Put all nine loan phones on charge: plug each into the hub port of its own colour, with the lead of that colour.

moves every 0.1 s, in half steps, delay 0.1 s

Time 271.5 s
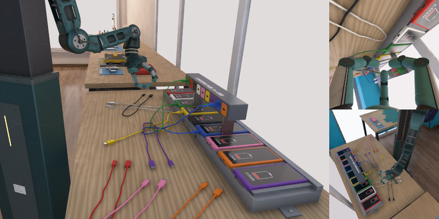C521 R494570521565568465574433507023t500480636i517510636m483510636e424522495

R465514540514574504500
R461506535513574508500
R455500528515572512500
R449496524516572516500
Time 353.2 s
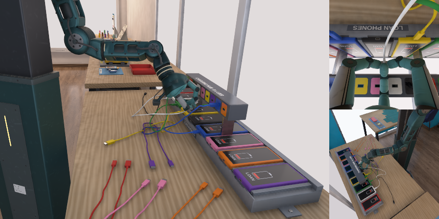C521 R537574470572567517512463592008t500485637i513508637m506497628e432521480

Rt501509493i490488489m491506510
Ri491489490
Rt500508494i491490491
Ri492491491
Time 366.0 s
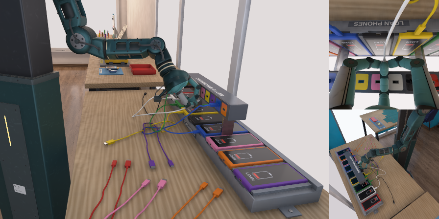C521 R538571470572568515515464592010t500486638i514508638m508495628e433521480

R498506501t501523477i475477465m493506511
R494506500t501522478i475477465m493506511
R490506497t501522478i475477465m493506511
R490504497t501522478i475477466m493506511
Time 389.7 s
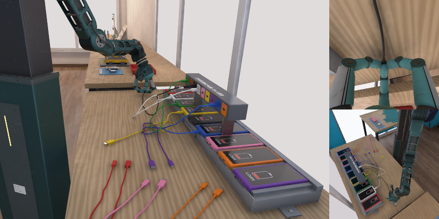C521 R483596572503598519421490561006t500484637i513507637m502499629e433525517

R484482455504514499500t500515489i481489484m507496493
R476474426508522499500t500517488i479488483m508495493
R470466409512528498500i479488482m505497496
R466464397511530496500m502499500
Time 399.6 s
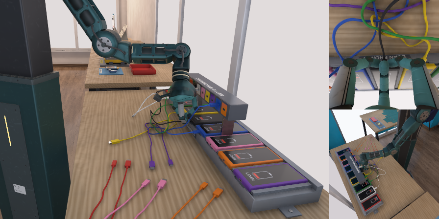C521 R529587464530595506530484594017t500483639i515509640m514492621e451525479

R451462475502502487500t500492498i507504498m473515513
R443458458500512489500t500495498i504502498m473516513
R438454443500524489500t500499499i501501499m480511509
R437454435502534487500m489506504
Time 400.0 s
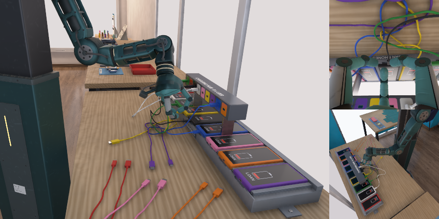C521 R518578456539592504537480591024t500477637i520512637m487507634e437531478

R440458430501544485500i499499499m494503502
R443468422499554484500
R449478416497562486500m498501501
R459492413498568488500
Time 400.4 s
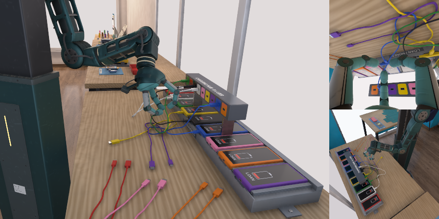C521 R506570439548587487565475572027t500478637i519511637m482510636e429534476

R467504412498572488500
R471512411497574491500
R473514412497574492500
R481524416499574496500
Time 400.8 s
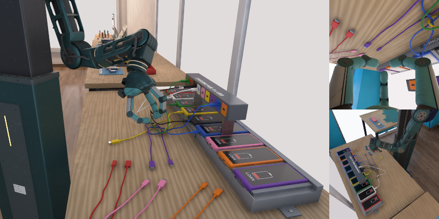C521 R499572420541583462590469531027t500478637i519511637m481511636e432533472

R491536420503574501500
R505550435510564509500
R513556451517550513500
R514552474519532512500
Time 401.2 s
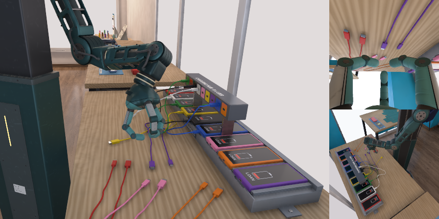C521 R499582406517587453595474485028t500478637i519511637m481511636e448524461

R510540492518516510500
R504522501513506506500
R501508502
hold
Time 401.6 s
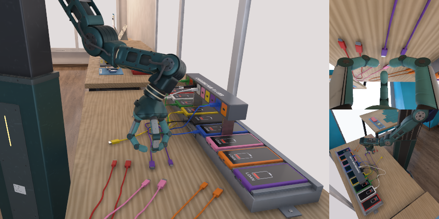C521 R500587404509591460595480476028t500478637i519511637m481511636e455518455

hold
hold
hold
R500508500e498512501
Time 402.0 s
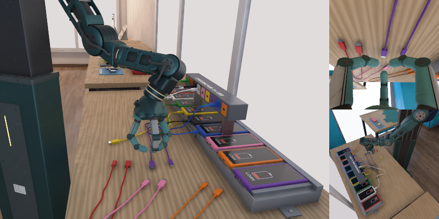C521 R500588405509591460595480476028t500478637i519511637m481511636e455518455

R498522501e498524501
R498530501e498532501
R500522500e500526500
hold
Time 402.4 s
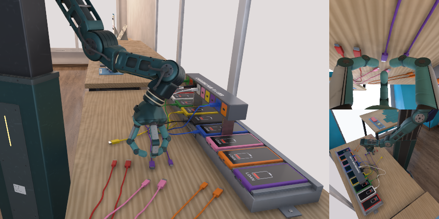C521 R500592405509591460595480476028t500478637i519511637m481511636e455523455

R500502500
hold
hold
hold
R502504499500506500500
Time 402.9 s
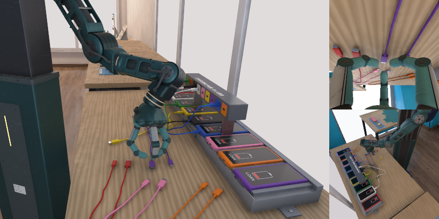C521 R500593405509591460595480476028t500478637i519511637m481511636e455524455

R502510499500512500500
R501514497500516500500
R499516498500516500500
R501514497500514500500
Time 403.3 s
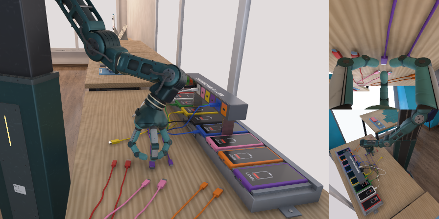C521 R500595404506591460593480468028t500478637i519511637m481511636e458521453

R500514500500508500500
hold
hold
R500500500
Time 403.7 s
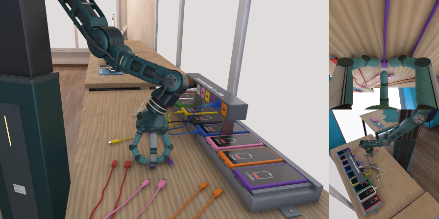C521 R500597404504591459591480463028t500478637i519511637m481511636e460519452

hold
hold
R501502497502502499500t500503500i497499500m502499500
R501504497t500506500i496497500m504498500
R501504497503500501500
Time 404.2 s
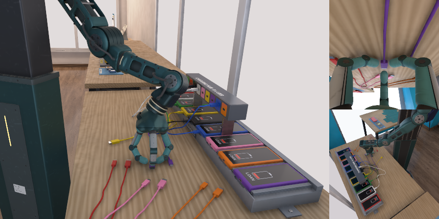C521 R500598404504592460591480463025t500479637i518510637m482510636e461518451

R500502500503500501500t500505500i495497500m504498500
Rt500499500i499500500m504498500
Rm504498500
Ri500500499m504498500
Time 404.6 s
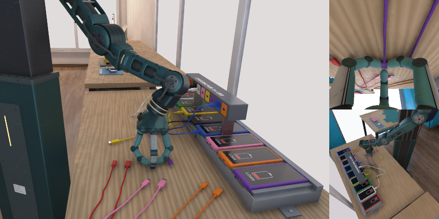C521 R500598404504592461591481462017t500483637i515509637m487508636e461517451

Rm504498500
Rm504498500
Rm504498500
R498504501504500501500m504498500
R498506501506500500500m504498500
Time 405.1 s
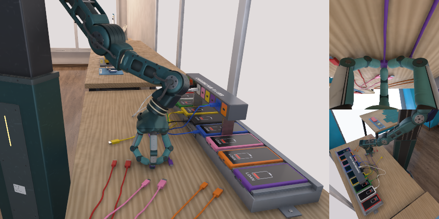C521 R500598404503592461591481462015t500482637i516509636m491505636e462516450

R498504501506500500500m504498501
R499502503
R499494503t500501500m499500501
R499486504t500506497i494496496m504498497
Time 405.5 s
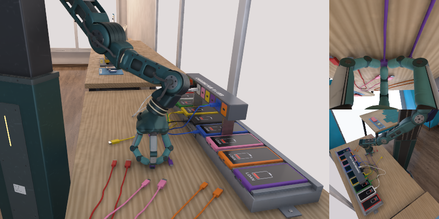C521 R500597404504593464590482461012t500482637i516509636m494503636e462516450

R501478502t500510494i488493492m509495491
R500472500t500512492i485491489m512493488
R500478500t500509494i489494493m506497495
R500486500t500506496i493496496m497501503
